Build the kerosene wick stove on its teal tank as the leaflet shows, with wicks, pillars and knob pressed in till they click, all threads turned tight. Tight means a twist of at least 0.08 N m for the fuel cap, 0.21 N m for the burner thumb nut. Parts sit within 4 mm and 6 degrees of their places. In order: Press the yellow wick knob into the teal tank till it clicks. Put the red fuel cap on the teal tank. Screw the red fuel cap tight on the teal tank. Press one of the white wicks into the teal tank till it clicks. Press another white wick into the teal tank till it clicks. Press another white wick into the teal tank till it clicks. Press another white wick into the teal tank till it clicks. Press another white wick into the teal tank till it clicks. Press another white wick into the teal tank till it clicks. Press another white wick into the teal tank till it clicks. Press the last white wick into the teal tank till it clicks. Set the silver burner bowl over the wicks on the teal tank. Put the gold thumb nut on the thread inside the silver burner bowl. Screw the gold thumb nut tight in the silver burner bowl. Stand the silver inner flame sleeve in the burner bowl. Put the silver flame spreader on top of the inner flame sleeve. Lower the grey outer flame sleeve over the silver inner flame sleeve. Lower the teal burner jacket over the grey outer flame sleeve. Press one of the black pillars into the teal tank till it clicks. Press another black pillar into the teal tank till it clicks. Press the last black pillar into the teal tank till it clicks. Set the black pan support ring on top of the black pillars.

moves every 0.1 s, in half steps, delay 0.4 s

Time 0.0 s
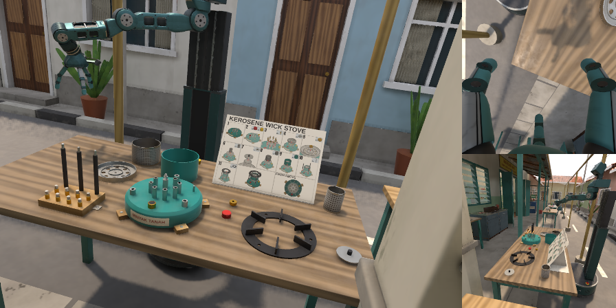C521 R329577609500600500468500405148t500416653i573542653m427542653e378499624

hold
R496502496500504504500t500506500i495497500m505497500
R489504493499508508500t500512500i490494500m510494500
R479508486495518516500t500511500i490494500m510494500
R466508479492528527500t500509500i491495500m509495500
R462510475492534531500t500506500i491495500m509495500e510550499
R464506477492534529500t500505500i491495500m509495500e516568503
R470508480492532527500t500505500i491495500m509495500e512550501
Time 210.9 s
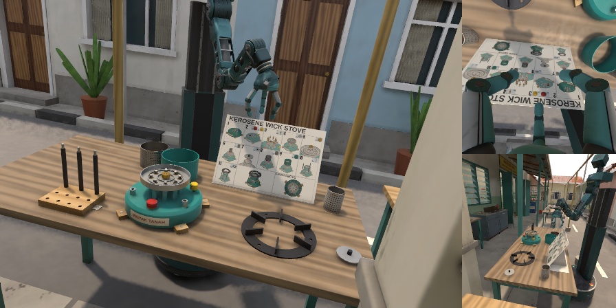C521 R538566547500600501418500558078t500453653i541524653m459524652e500547606

B500500560
B500500552
B500500543
R499500498 B500500535
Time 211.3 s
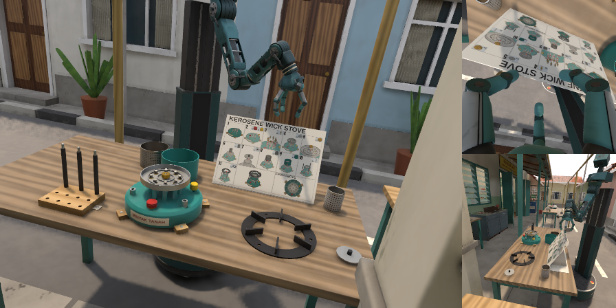C521 R563566565500600500407500538078t500453653i541524653m459524652e514547613

B500500525
R498500497 B500500515
B502500505
B509500500
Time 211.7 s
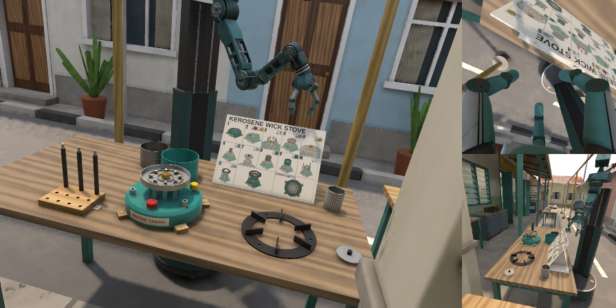C521 R578566580500600500403500523078t500453653i541524653m459524652e522547620

R499500498 B521500499
B536500500
B548500500
B558500500
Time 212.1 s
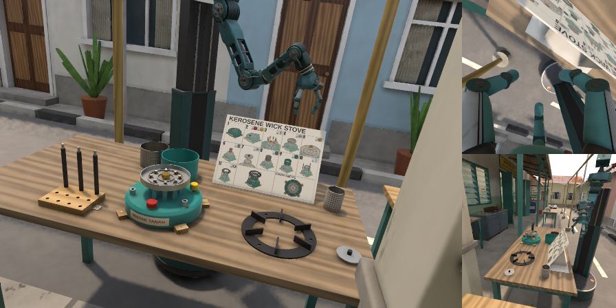C521 R582566585500600500402500518078t500453653i541524653m459524652e524547622

B564500500
B567500501
B566500501
B561500500
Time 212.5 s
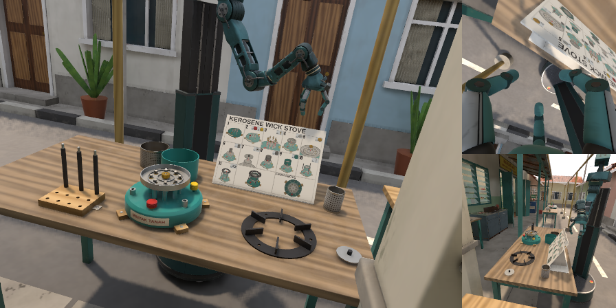C521 R590566576500600500402500518078t500453653i541524653m459524652e532547613

B555500500
B545500500
B533500500
B519500500
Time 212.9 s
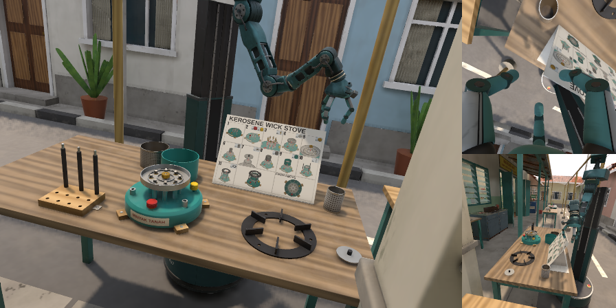C521 R608567555500600501402500518078t500453653i541524653m459524652e550547593

hold
hold
hold
hold
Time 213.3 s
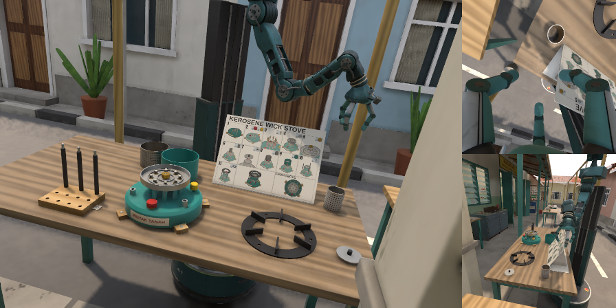C521 R622567540500600501402499518078t500453653i541524653m459524652e563547579

hold
hold
hold
hold
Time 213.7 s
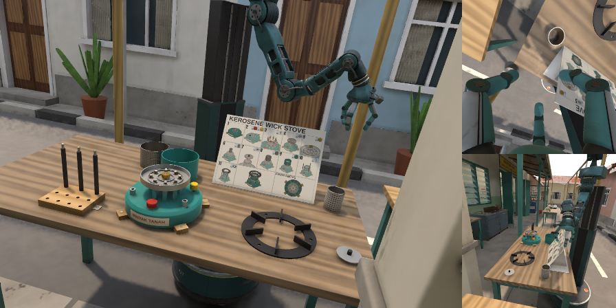C521 R622566540500600500402500518078t500453653i541524653m459524652e564547577

hold
R498508497
R497522488500502500500
R493542476500506500500
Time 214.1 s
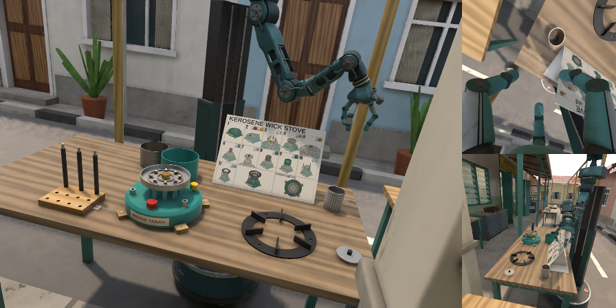C521 R622567539500600501402500518078t500453653i541524653m459524652e564547577

R490560468500508500500
R486578459500510500500
R482588452500510500500
R482594449499510498500
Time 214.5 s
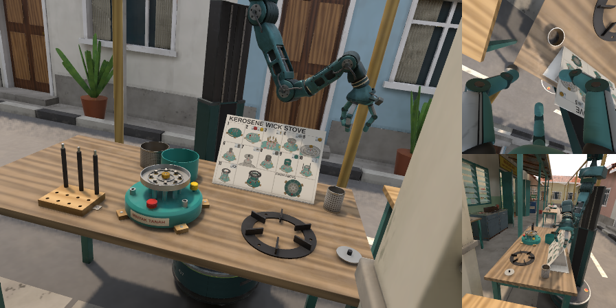C521 R622567539500600500402500518078t500453653i541524653m459524652e563547578

R482596449497510499500
R482596449497510499500
R484592448497510499500
R485584452499510498500
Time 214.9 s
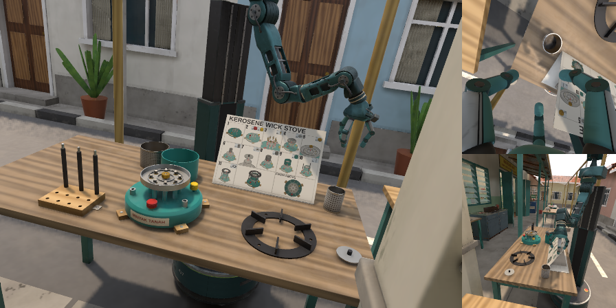C521 R619583531500600501403499525078t500453653i541524653m459524652e559549578

R486572461499508498500
R491548472
R496530483497504499500
R497514492
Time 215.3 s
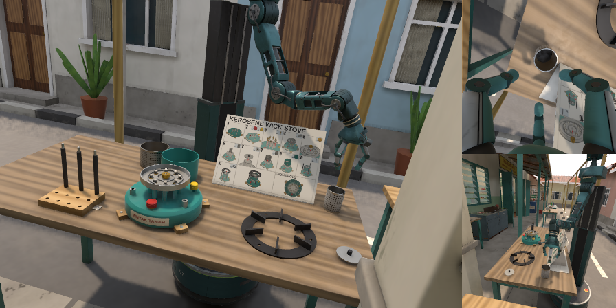C521 R616602520500600500405499532078t500453653i541524653m459524652e556549575

hold
R500498500
hold
hold
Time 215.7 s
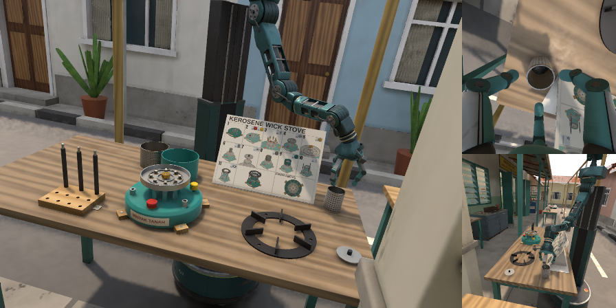C521 R614614514500600500407500536078t500453653i541524653m459524652e557547572

hold
R499512503
R497526507501500502500
R497544509
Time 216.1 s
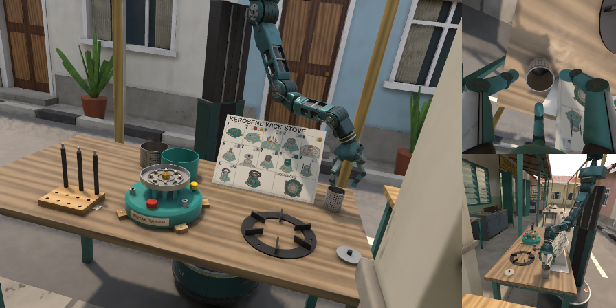C521 R613614514500600500407500536078t500453653i541524653m459524652e557547572

R498552508t500503500i498499500m502499500
R498548504t500505500i496497500m504498500
R498536501t500505500m504498500
R498520501t500505500i496497500m504498500
R498508501t500505500i496497500m504498500
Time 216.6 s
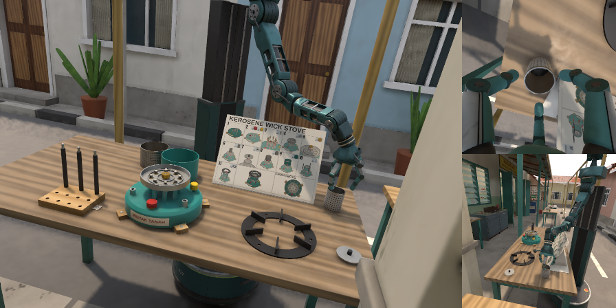C521 R613619515499600500407499536078t500453653i541524653m459524652e557547572

Rt500505500i496497500m504497500
Rt500505500i495497500m504497500
Rt500500499i500500499m504497500
Rt500506498i492495498m507496498
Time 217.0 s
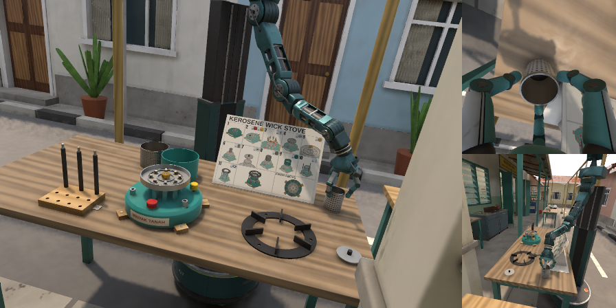C521 R613627515499600500407499536069t500458653i537521653m462522652e558546570

Rt500513496i484491495m515491495
Rt500519495i477487492m521488492
hold
Ri479488492
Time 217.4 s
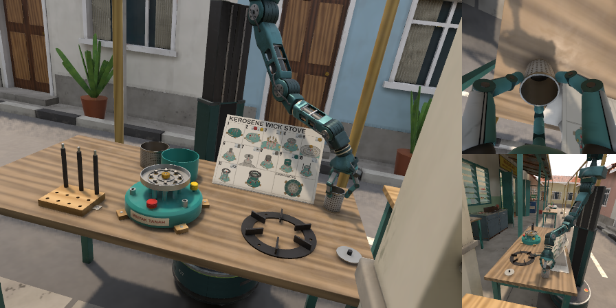C521 R613627515499600500407499536063t500461652i535520653m466520653e558546570

R500496500t500517495
R502486499
R498474497
R486458483500504500500
R470448467500510500500
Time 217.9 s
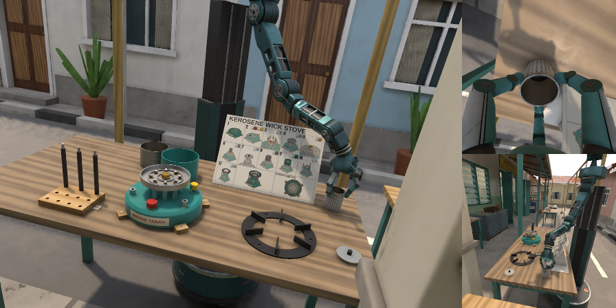C521 R613627515499600500407499536059t500463652i533519652m467519652e558546570

R452452440502516499500
R431462423502522499500
R412468424500524500500
R399470440499526503500
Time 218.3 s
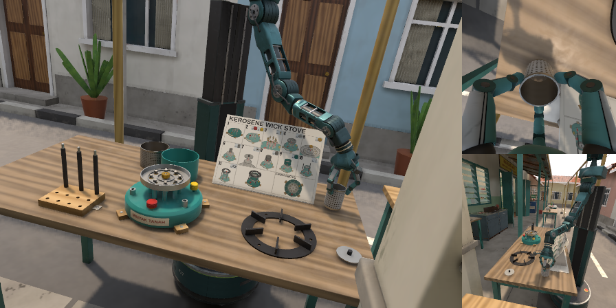C521 R612622514499600500407499537059t500463652i533519652m467519652e557547571

R391468460501526502500
R387466473500526500500
R384464482500524500500
R383466488498524501500
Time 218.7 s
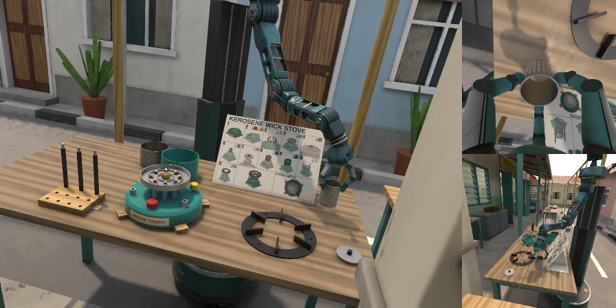C521 R599614501500600501413500550059t500463652i533519652m467519652e551546566

R383468492501526502500
R385468494501526502500
R383466495501528502500
R382468498501528502500
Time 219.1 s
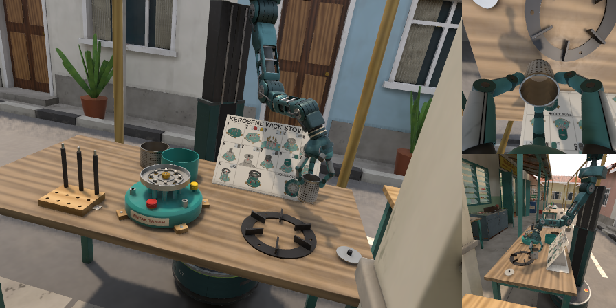C521 R576607494501600501424500564059t500463652i533519652m467519652e541550568

R382466498500528500500
R382466498498528501500
R382466498499528503500
R382468498501528502500
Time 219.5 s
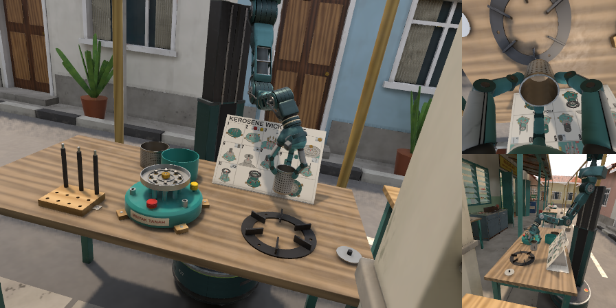C521 R552600493500600501437500578059t500463652i533519652m467519652e532552571

R394468497501526502500
R407474498501522502500
R434480499501516502500
R458488499500510500500
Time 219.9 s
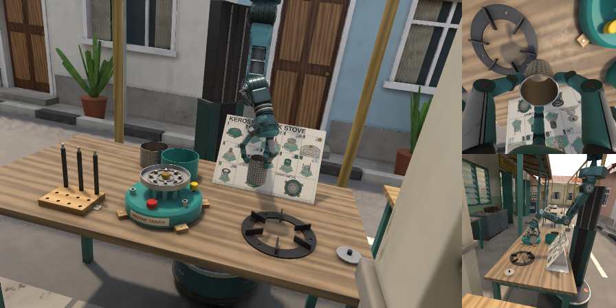C521 R528593492500600500454500589059t500463652i533519652m467519652e524553571

R482494498
R494498499
hold
hold
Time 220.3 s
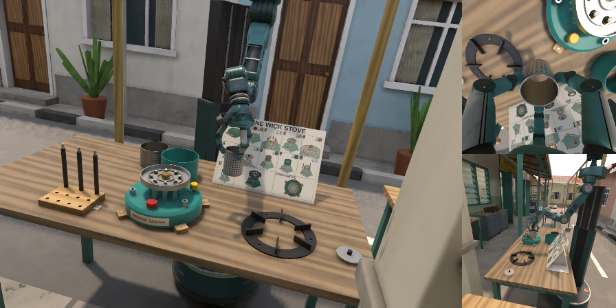C521 R509588492500600501468499595059t500463652i533519652m467519652e518551569

B501500497
B505500487
B511500471
R500500500 B518499455
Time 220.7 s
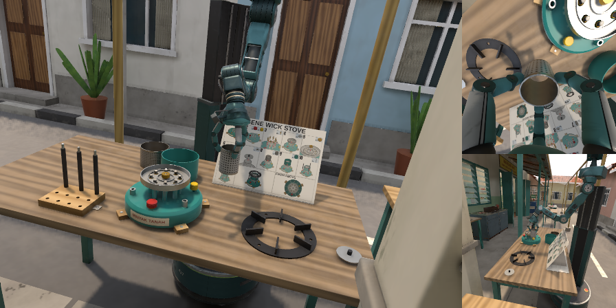C521 R506587492501600501470500595059t500463652i533519652m467519652e517551569

Ri480487493m520487493 B523499443
R498502497i480487493m520487493 B527498433
Ri480487493m520487493 B529498427
R497500500500502500500i480487493m520487493 B530498423
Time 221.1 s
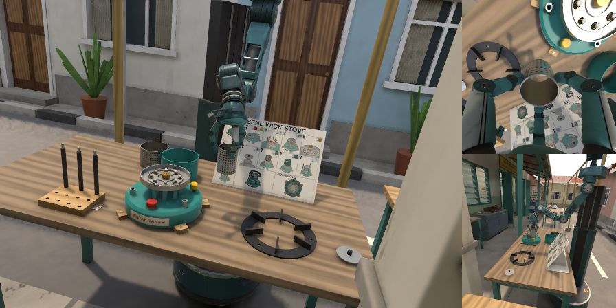C521 R503587491500600500473500596059t500463652i533519652m467519652e516551567

R499498501i480487493m520487493 B530498424
Ri480487493m520487493 B529498425
Ri480487493m520487493 B527498432
Ri480487493m520487493 B523499443
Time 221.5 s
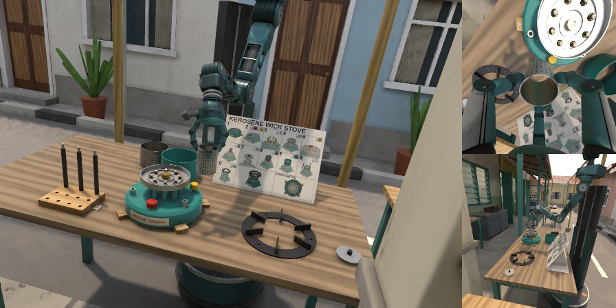C521 R485587486500600501491499600059t500463652i533519652m467519652e512551559

Ri480487493m520487493 B518499456
R502498501i480487493m520487493 B513499469
Ri480487493m520487493 B507500483
R504498502i480487493m520487493
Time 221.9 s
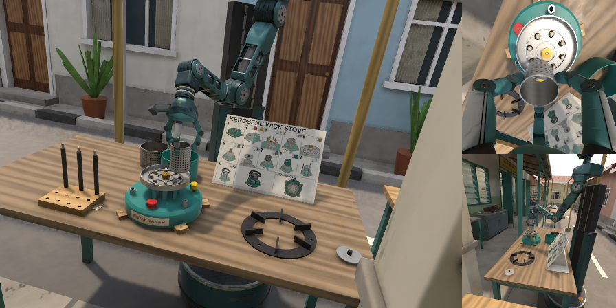C521 R464587486501600500513499599059t500463652i533519652m467519652e505551552

Ri480487493m520487493
Ri480487493m520487493
Ri480487493m520487493
R501500498500498500500i480487493m520487493
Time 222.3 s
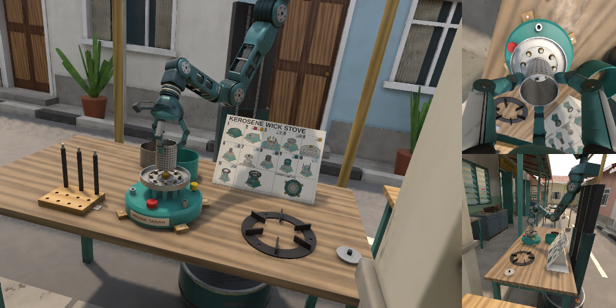C521 R454587487501600500523499597059t500463652i533519652m467519652e502551548

Ri480486493m520487493
Ri480486493m520487493
R499498502i480486493m520487493
Ri480486492m520487492
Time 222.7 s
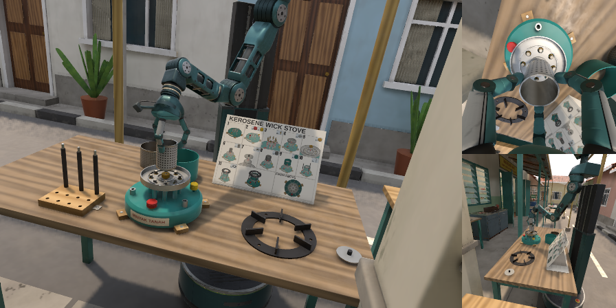C521 R454587487501600500523500597059t500463652i533519652m467519652e502551548

Ri480486492m520487492
R500504500i480486492m520487492
R501516498i480486493m520487493
R503528499499500502500i480486493m520487493
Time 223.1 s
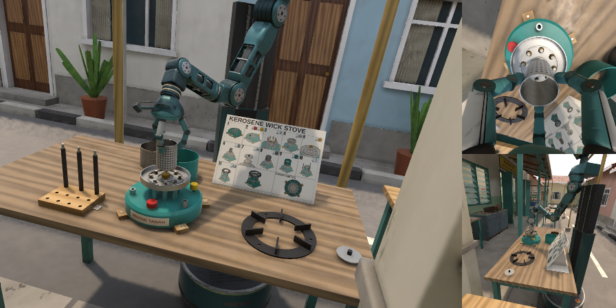C521 R454587487501600500522500598059t500463652i533519652m467519652e502551548

R503532499i480486493m520487493
R502528501i480486492m520487493
R500516500i480486492m520487493
R500506500i480486492m520487493
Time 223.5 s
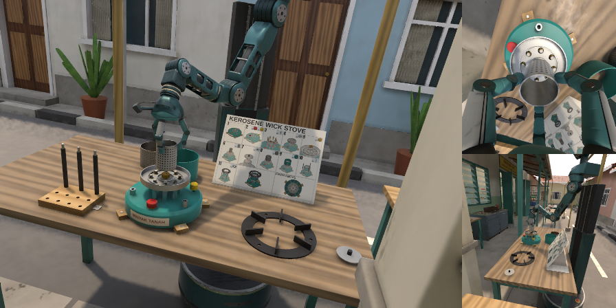C521 R454589487501600500522500598059t500463652i533519652m467519652e502551549

Ri480486493m520487493
Ri480486493m520487493
Ri480486492m520487493
Ri480486492m520487493
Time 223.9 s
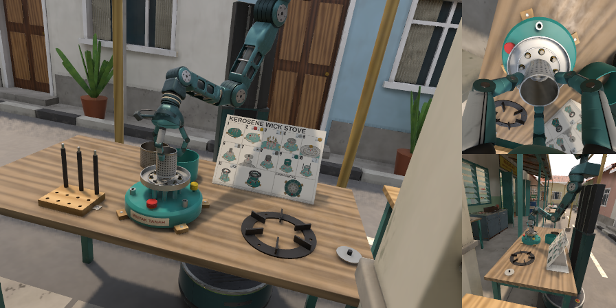C521 R455594487500600500522500598059t500463652i533519652m467519652e504552550

Ri480486492m520487493
Ri480486492m520487493
Ri480486492m520487493
Ri480486493m520487493
R500500500i480486492m520487492
R500502500i480486492m519487493
R500506500i481486492m519487493
R500508500i481486492m519487493
R500510500i481486493m519487493
R500508500i481486493m519487493
R500510500i481486493m519487493
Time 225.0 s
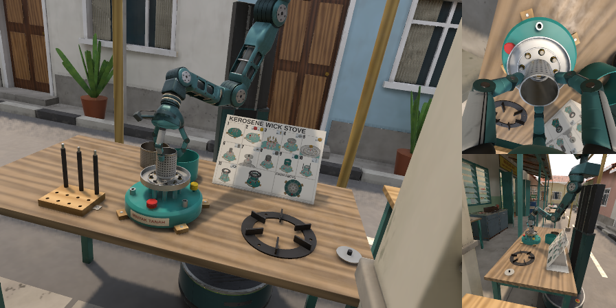C521 R455594487500600500522500598059t500463652i533519652m467519652e504552550

R500510500i481486493m519487493
R500508500i481486493m519486493
Ri481486493m519486493
Ri481486493m519486493
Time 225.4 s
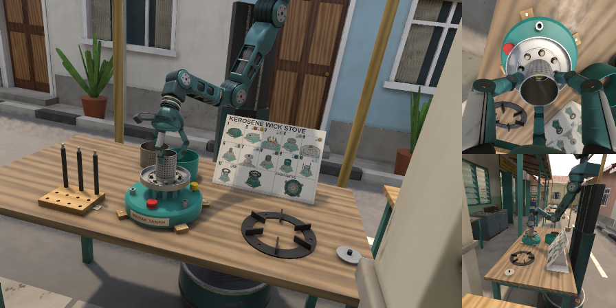C521 R454596487500600500522500598059t500463652i533519652m467519652e504552550

R500500500i481485493m519486493
Ri481485493m519486493
Rt500511497i487490496m513491496
Rt500503499i497498499m503498499
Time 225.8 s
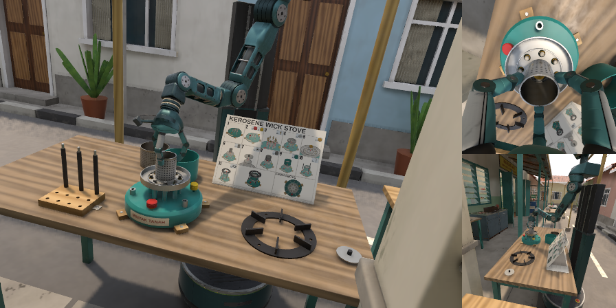C521 R454598487500600500522500598060t500462652i533519652m466520652e504552550

R500498500t500499500i501500500m499500500
Rt500499500i501501500m499501500
Rt500498500i501501500m499501500
Rt500498500i502501500m498501500
Rt500495500i504502500m496503500
hold
Rm498501500
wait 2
R502488501
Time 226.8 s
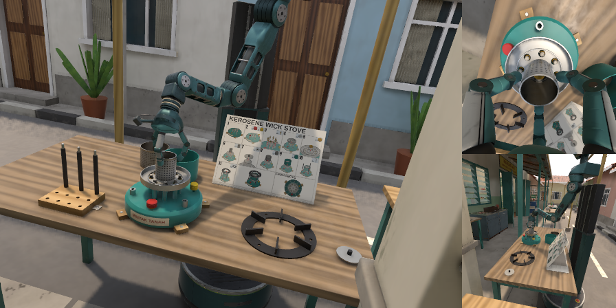C521 R454598487500600500522500598070t500457652i537521652m462522652e504552550

R502472501t500503500i498499500m502499500
R505452498t500508500i493496500m507496500
R513440495500498500500t500512500i490494500m510494500
R539444488500492500500t500512500i490494500m510494500
R568460479501484498500t500512500i490494500m510494500
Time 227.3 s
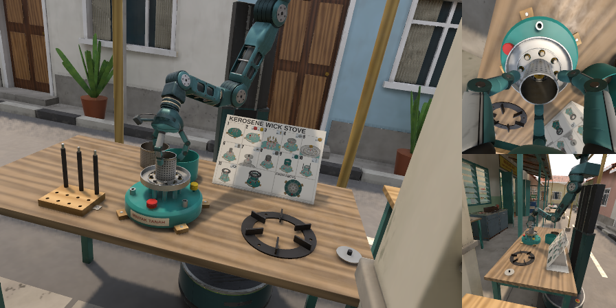C521 R454597487500600500522500598073t500455652i539522652m461522652e504552550

R595476473503476499500t500512500i490494500m510494500
R610484469502472501500t500505500i491495500m509495500
R616488467500470500500t500505500i496497500m504498500
R613488468499470497500t500501500
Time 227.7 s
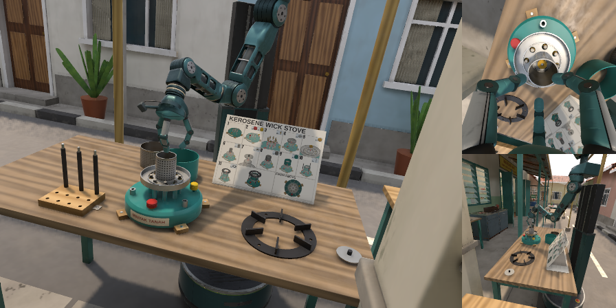C521 R460585485499600499518501598048t500469652i528516652m471517652e504552548

R613488468501470498500t500506498i494497497m505497497
R614488466501470498500t500501500i498499500m502499500
R614488466501468498500t500504499i495497498m505497498
R614488466498468499500t500508497i489494495m511494495
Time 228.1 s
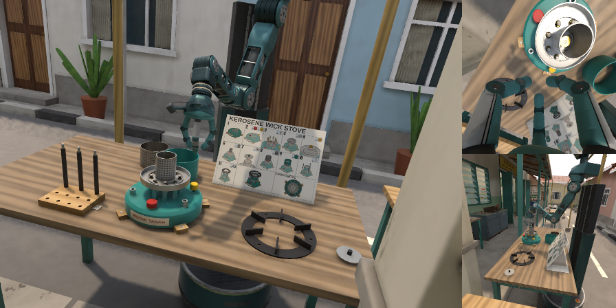C521 R482582479499600500499500600029t500478652i520511653m480512652e512553547

R614488466498468499500t500499501i502501501m499501501
R613488468501470498500
R613486468501470498500
R614486466501470498500
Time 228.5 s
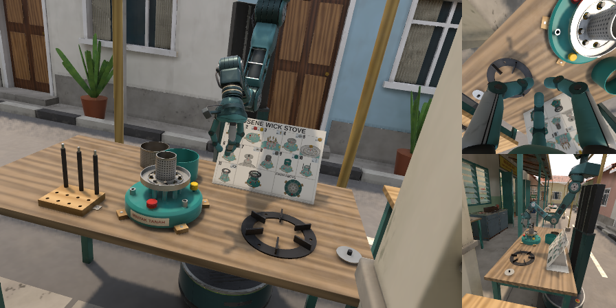C521 R505580472499600501477499597019t500482651i515509651m484509651e519554544

R614488466498472499500t500499500
R614488466498472499500
R613488468501474498500
R613486468501474498500
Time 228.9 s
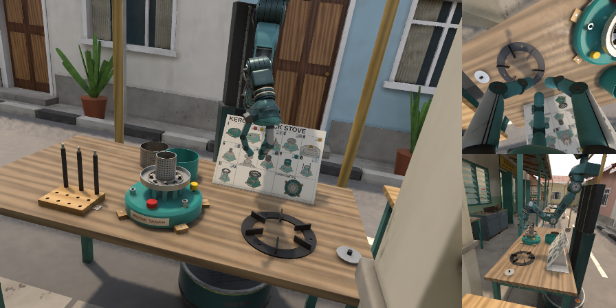C521 R528577465499600500456499590024t500480653i518510652m482510652e526552539

R613486468498476499500
R614488466498476499500
R614488466499478497500
R613488468501478498500
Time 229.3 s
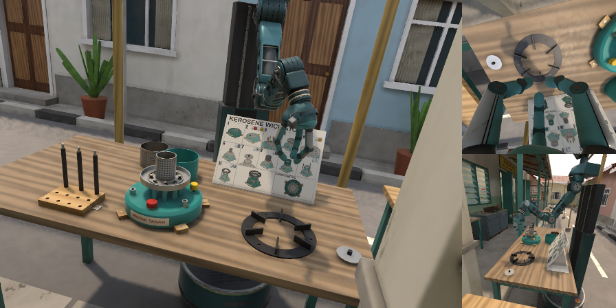C521 R549575459499600501441499581025t500479653i518510652m482510652e535548531

R613486468498480499500
R611486467498482499500
R603488470498484499500
R590490474498486499500
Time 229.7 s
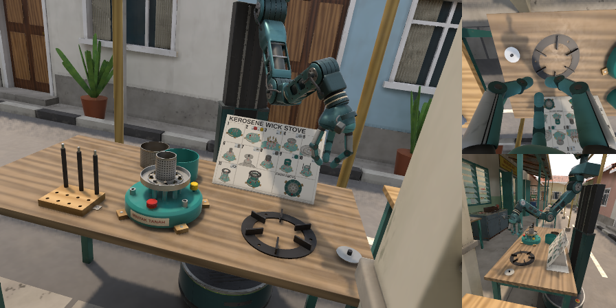C521 R575572452500600501427499569025t500479653i518510652m482510652e545541523

R564492482499490497500
R539494488499494497500
R517496493
R504498497
